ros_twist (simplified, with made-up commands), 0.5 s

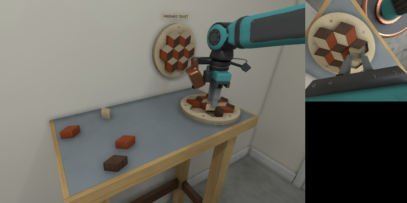R 442 66 63, 0 0 -100, -96 27 0, 29. Camera -51 461 342, 85 -28 -44, -30 -95 2

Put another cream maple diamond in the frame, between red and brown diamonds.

twist: {linear: {x: 0.001, y: -0.006, z: -0.021}, angular: {x: 0.00, y: 0.00, z: 0.00}}
gripper: {position: 0.023}
